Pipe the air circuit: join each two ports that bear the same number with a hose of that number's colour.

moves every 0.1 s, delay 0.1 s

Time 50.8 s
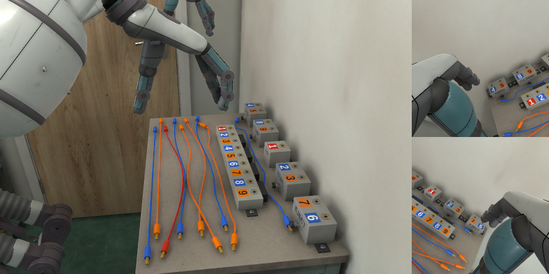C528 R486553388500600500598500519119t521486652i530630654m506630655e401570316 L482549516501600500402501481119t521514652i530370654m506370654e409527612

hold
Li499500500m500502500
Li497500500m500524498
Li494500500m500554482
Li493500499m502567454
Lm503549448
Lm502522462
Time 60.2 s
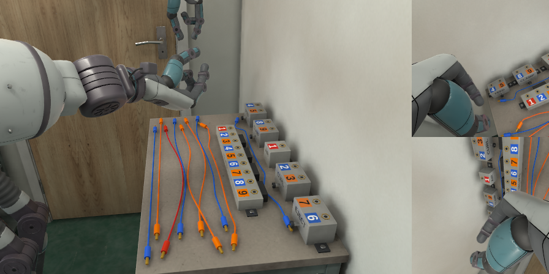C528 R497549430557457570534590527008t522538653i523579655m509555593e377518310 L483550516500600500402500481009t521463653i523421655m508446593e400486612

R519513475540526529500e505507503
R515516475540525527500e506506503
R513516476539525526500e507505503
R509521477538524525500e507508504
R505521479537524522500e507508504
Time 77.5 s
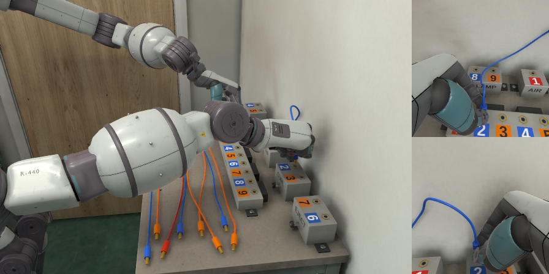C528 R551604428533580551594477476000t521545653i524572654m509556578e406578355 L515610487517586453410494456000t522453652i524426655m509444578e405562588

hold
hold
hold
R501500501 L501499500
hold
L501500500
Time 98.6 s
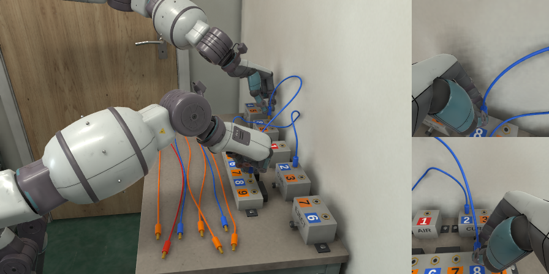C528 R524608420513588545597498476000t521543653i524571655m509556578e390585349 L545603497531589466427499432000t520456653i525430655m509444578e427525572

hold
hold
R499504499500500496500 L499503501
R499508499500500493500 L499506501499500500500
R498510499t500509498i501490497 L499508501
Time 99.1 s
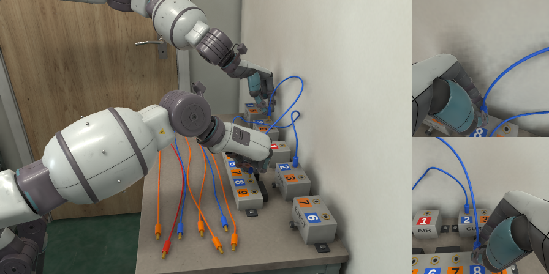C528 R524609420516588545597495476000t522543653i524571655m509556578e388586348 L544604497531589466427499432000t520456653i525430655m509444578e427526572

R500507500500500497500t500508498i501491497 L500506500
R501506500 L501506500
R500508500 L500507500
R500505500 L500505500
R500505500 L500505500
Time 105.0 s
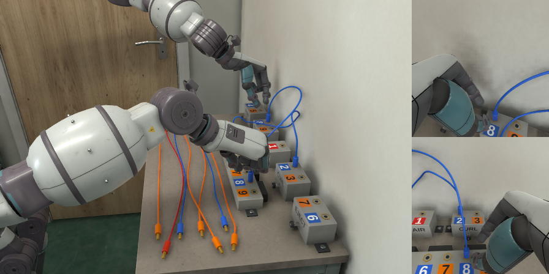C528 R519600413514590541597495476009t521537653i523579655m508554593e387578340 L536594503526591468426498433008t521462653i523421655m509446593e423516583

R475466483488497503500 L460466514509506508500e488466523
R473472484486497504500 L456472513511506510500e489468519
R473476485484497504500 L455476511513507510500e491468514
R473483487482497504500 L455484510515508511500e494471509
R474489489482497503500 L458491508516509511500e496476504
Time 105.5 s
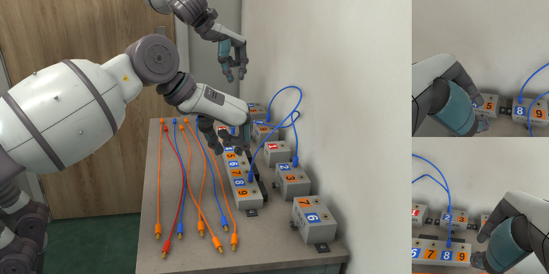C528 R506585404509598520598495481008t521538654i523579655m508554593e386564330 L515579510512598484420500440008t521462653i523421655m509446593e418500592

R476492492482497503500 L461495507516508511500e499479499
R478496493482497503500 L464498505517508510500e501480495
R478501494481497503500 L465504504517508510500e504484491
R480502495481496502500 L468505503517508509500e505486489
R480505495481497502500 L469507503517508508500e506488487
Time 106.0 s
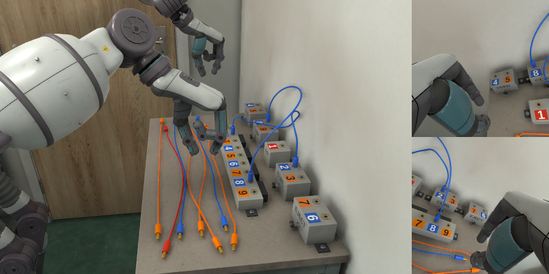C528 R494583399505599489599494488008t521538654i523579655m508554593e388557326 L495578515496599511412502452008t521462653i523421655m509446593e418491591

R481508495482497502500 L469511503518508507500e508490485
R481510496482497502500 L470513502518508507500e510492483
R482512497482497501500 L471515502518507507500e511495481
R483514497482497501500 L472517502518507506500e511497480
R483517497482497500500 L472520502518508505500e512500477
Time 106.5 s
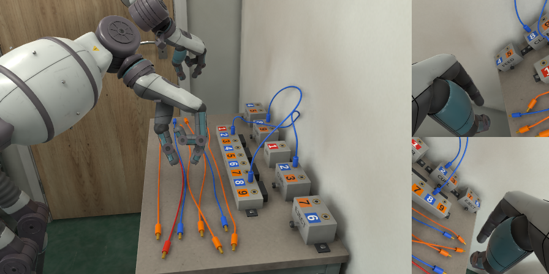C528 R485587396505591459600493495008t521538654i523579655m508554593e389557327 L480584518489590541406504465008t521462653i523421655m509446593e422488583

R482521496481497500500 L471525502518508505500e513504476
R482525496481497500500 L471529502518508504500e515509473
R483528496482497500500 L472532502518508503500e515514471
R483535496482497500500 L473539503518507503500e516522467
R484541496483497499500 L475545503517507503500e516529464
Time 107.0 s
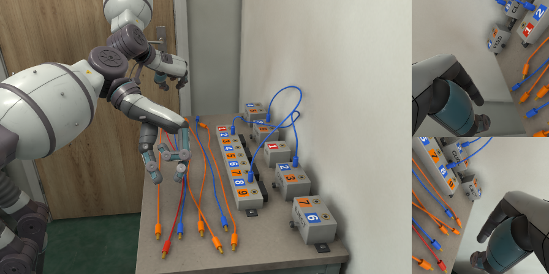C528 R476598392507573432600493503008t521538654i523579655m508554593e388561329 L465597521492573568402507481008t521462653i523421655m509446593e429493569

R486545496484497499500 L478549502515506502500e515534464
R490543498487498499500 L484546501513505501500
R495534499491498499500 L491536500509504500500
R497524500 L496526500
R498515499 L498515501
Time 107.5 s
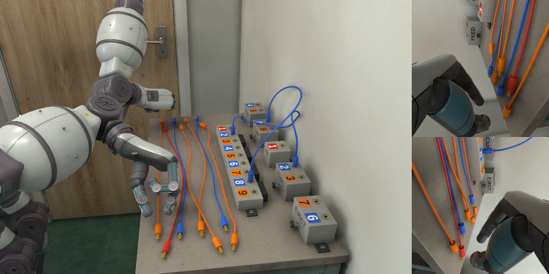C528 R471617390511556418599493509008t521538654i523579655m508554593e386569333 L458617523497556583401508491008t521462653i523421655m509446593e434509555

R499506500 L499506500500500500500
R500502500500500500500
hold
L501500500
hold
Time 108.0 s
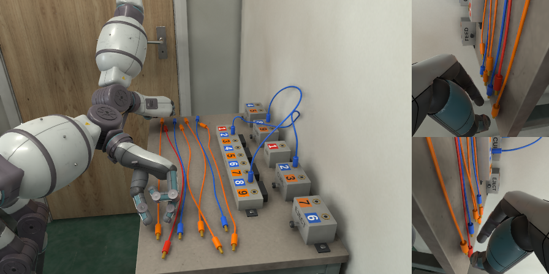C528 R471619390511556418599493509008t521538654i523579655m508554593e386570333 L457620523497555583401508491008t521462653i523421655m509446593e434510555

hold
hold
R500499501
hold
hold
hold
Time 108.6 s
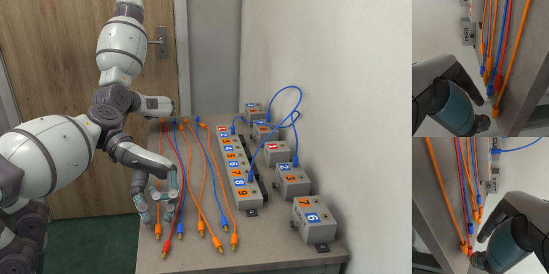C528 R471619390511556418599493509008t521538654i523579655m508554593e386570333 L457620523497555583401508491008t521462653i523421655m509446593e434510555

R500507500497500499500 L500505500503500500500
R500513500494500499500 L500510499505500501500e503509485
R500517500492500499500 L500514498507500501500e504513481
R501513500493500499500 L500512498507500501500e503512482
R500510501496500499500 L500510499
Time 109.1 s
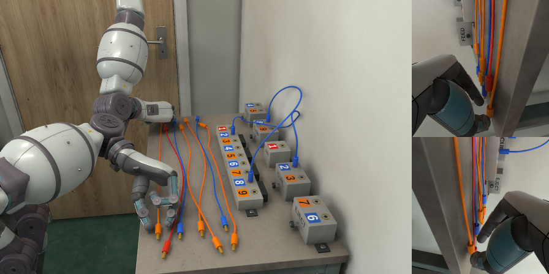C528 R471624390512548413599492509008t521538654i523579655m508554593e386574336 L457624523496548587401508492008t521462653i523421655m509446593e435515549

R499507501 L500507500
R499505500 L499505501
R500505500 L499505500500500500500
L500503500
Rt503499500 Lt502502501
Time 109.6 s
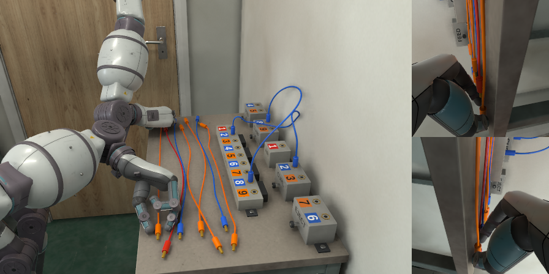C528 R471626391512547412599492509007t519539653i523579655m508554593e386575337 L457626523496547588401508492007t519461653i523421655m509446593e435517547

R500502499500500500500i500499500 Lt503502501i500501500
Rt504499500
Lt504503501
Rt503501501i500497500 Lt503499501i501504500
Rt503504501i501494500 Lt503496501i501507500
R501503499 L500503501t502496500
Rt503506500i501492500 Lt502494500i501509499
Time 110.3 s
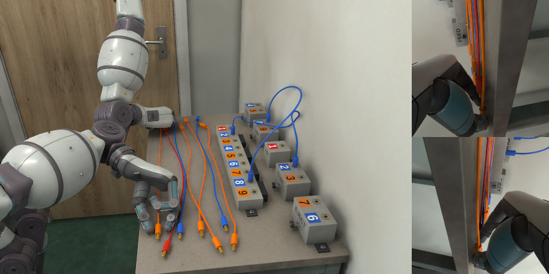C528 R471626391512547412599492509006t519540654i523578656m508554593e386575337 L457626523496547588401508492005t519460654i523422656m509446593e435517547

Rt502507499i501491499 Lt502493500i501510499
Rt502507499i501490499 Li501511499
R500502499t502506500i502489499 L500501501t502494499i502512498
R500498499t502502500i501492498 L500498501i502510497
R500493499t502506498i502488496m500500498 L500493501t503491497i503514495m500500497
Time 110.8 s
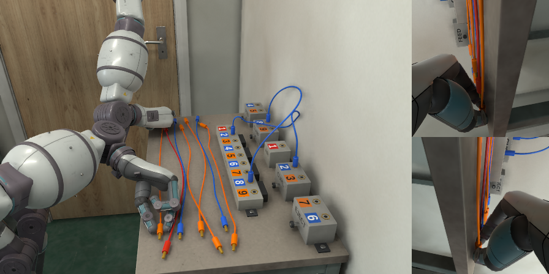C528 R471626391513546412599491509000t520545654i523574657m508554593e386575337 L457626523497547588401508492000t519455654i524426657m509446593e435517547

R500487500t503510496i503485494m500499496 L500486499t503486495i503517494m500501496
R500481502t502511496 L501481497t502487496i502513496e501484501
R499480504t501507498i501492498m500500496 L500480496t501492498i501509498m500500496e501484500
R499483504i501493498m500500496 L500483497t501493498i501508498m500500496e501487500
R500490502t502507498m500500496 L500490498t501492498m500500496
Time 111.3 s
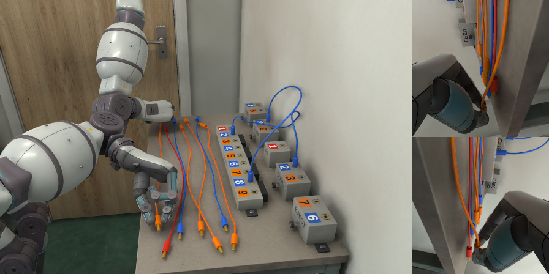C528 R471619392512547413599492509000t520543653i524571656m508554588e388573336 L457619522496547588401508492000t520456654i524428656m509446588e436510549

Rm500500496 Lm500500496
hold
Rm500501497
Ri501492498 L500500500t501491497i501509497m500499498
R500497501t502509498i501491497m500501498e503496500 L500497499t501490497i501510497m500499498
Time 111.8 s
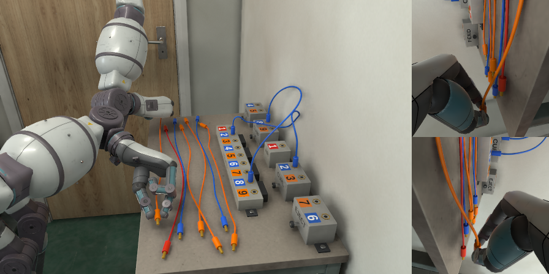C528 R471617392512547412599492509000t520543653i525571656m508555582e388573336 L458617521496547588401508492000t520456654i524428656m509446583e436510549

R500491501501501500500m500501498 L501491498499499500500m500499497
R502479502503503501500 L502479495497499500500
R504469503506504502500m500501498 L503468493494499500500
R510456505509506501500 L508456489491498500500m500500499e495466517
R516450506511509501500 L513450487489497499500t502489497i502511497e493462518
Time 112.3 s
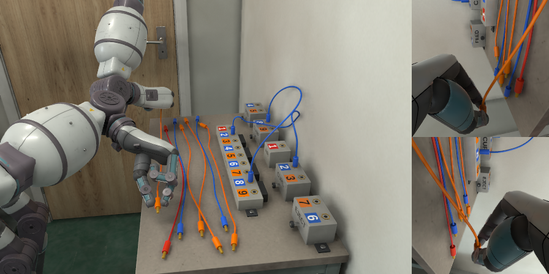C528 R473605393507553416600492504000t520543653i524571655m508556580e391570336 L459605518495554584401507490000t520456654i524428656m509445580e434500553

R519456508511510501500t502511497i501489497e513516521 L514457487489497499500t502487496i502513496e493468517
R519468508509508500500t502512496i502487496e498546537 L512470490490497500500t502485495i502515495m500500499
R516480506508507501500t502514496i502486495e485567553 L511479493492497500500t502484495i502516495
R516481503508508500500t503515495i503484494e486567564 L512478493492497499500t502488497i502512497m500499499
R518479502509510499500t503516495i503482494e496556572 L514477492490497498500t502490497i502510497
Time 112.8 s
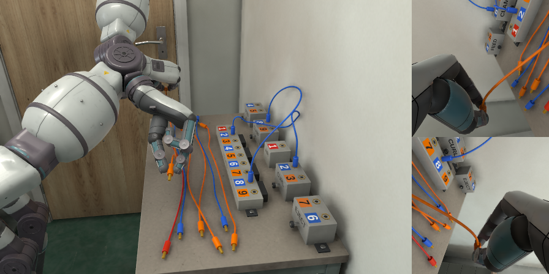C528 R481589397495568427599494488000t520544653i524571655m508556579e391590356 L465589512492567574402506484000t520455653i524428656m509444579e431489561

R520481504510511499500m500500499e506545578 L515480491488497499500
R524480505511512498500e515532578 L517481492487497499500t501490497
R527481506512512497500e521519573 L519481491485497498500
R528484505513512496500e523508563 L519485491484497498500
R527486506514511496500e524500552 L520485491484497497500
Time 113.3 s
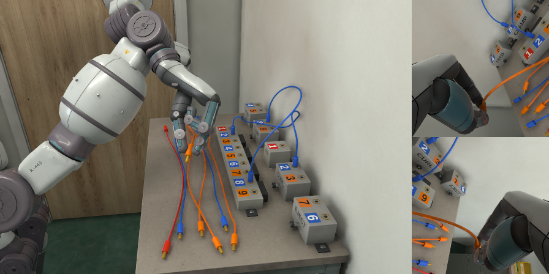C528 R493580399484583447594497467000t520544653i524570656m508556578e399605393 L473580506490583555403504477000t520455653i524428656m509444578e428486570

R527487505514510495500e524494541 L520487492484496497500t501489497i501512496
R528490505515510494500 L519490492483497497500t502487497i502514496
R529492505515509493500 L519493492483497496500t502486496i502515495
R529492505516508493500 L520494492482498496500t502487496i502513496
R529495505516507492500 L521497491482498496500t502486495i502515495
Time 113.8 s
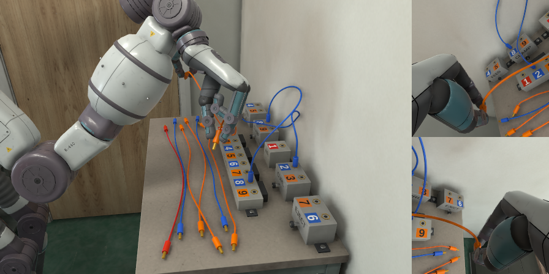C528 R507575403486596474587500451000t520544653i524570656m508556578e411601410 L483575501492595529404501471000t520455654i524428656m509444578e424489580

R530496505516507491500 L522497492482498495500t502484495i503517495e491512520
R531499506516506491500 L522500491482498495500t502483494i503518494e492514518
R532501506516505491500 L523501491481499495500t502482494i503519493e491518518
R533505506516504490500 L524506490481499495500e492523517
R535506507516503489500e504496509 L525509490480499494500e493526515
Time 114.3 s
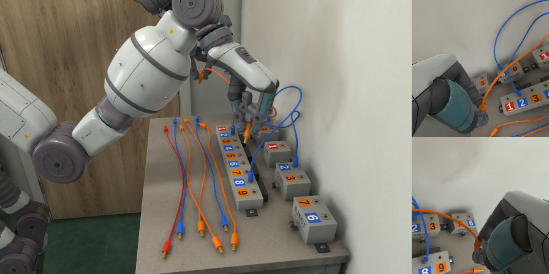C528 R523575407499600504582503443000t520544653i524570656m508556578e417596422 L495575494499600498405499468000t520455653i524428656m509444578e420497588

R538512508516501489500e502499490 L527515487480500494500e494530512
R541516508516500489500e500500471 L529520486480500494500
R542524508516500490500e497501463 L530528483481500495500
R541532509516500490500e494502462 L530537482482500495500
R536538509514500491500e491505476 L527544482485501495500
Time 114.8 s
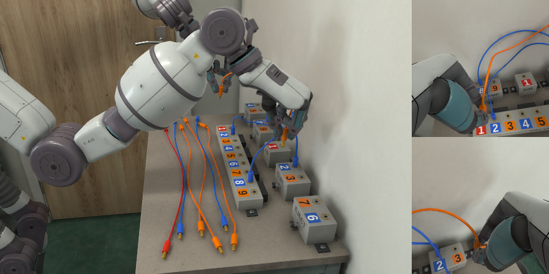C528 R544584413515594530582506443000t520544653i524570656m508556578e417595411 L510586485507594466405495469000t520455653i524428656m509444578e419514590

R529542509511500492500e490508494 L522548483488500496500
R520540508507500495500 L514547485493500497500
R511535506503500497500 L509542488
R505526503 L504530491499500498500
R501519502t504515495i503484494 L500520494e501512493
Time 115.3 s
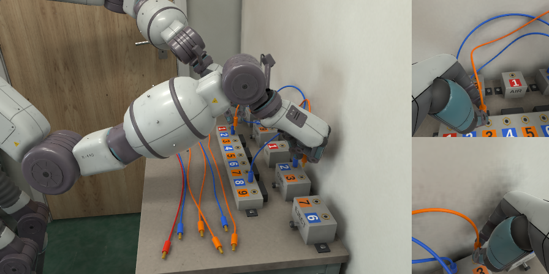C528 R554602416521589540582506444000t520544653i524570656m508556578e414598410 L518606478509589456405495470000t520455653i524428656m509444578e420531584

R500509500t504510497i502489496 L499510498t503484495i503517495
Rt503508498i501491497 Lt502489497i502512497
R499501500t503508498 Lt502492498i502511497
L500501499t502491498
Li502512496
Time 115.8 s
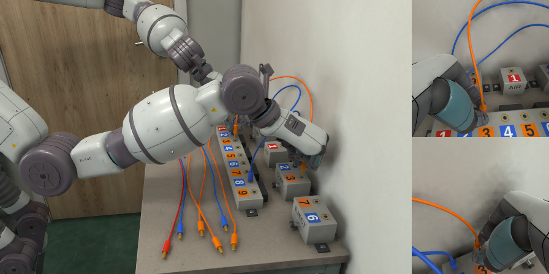C528 R554604417521589540582506444000t521543653i524571656m508556578e413599410 L518609478510589456405496470000t520456654i524428656m509444578e420532583

hold
hold
hold
R499504500500500498500 L500502499500500501500
R498507499500500496500 L500505498499500502500
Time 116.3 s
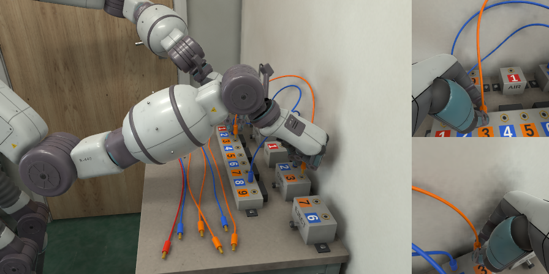C528 R554604417522589540582505443000t521543653i524571656m508556578e412599410 L518609478510589456405496470000t520456654i525429656m509444578e420532583

R498510499t502509498 L499507498499500502500
R499507500 L500507500
R500506501 L500506500
R500507500 L500507501
R500505500 L500505500t502489497
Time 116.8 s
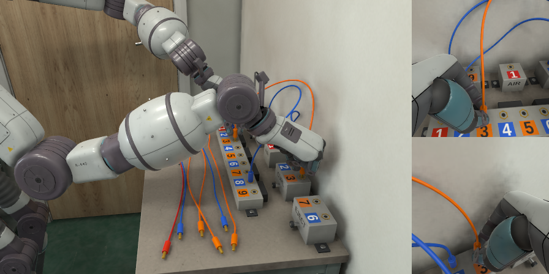C528 R553608416525588540582503443000t521543654i524571656m508556578e410601410 L517612477509589455405494470000t520456654i525429656m509444578e420534582

R500505500t502510497i502490497 L500506500t502487496i502513496
R500505500t502512496i502488496 L500505499t502485496i502515496
R501507500t502513496i502486495 L500506500t502484495i502516495
R501508500t502514496i502485495 L500507500t502483495i502518494
R501509501t502516495i502484494 L500509500t502481494i503520493
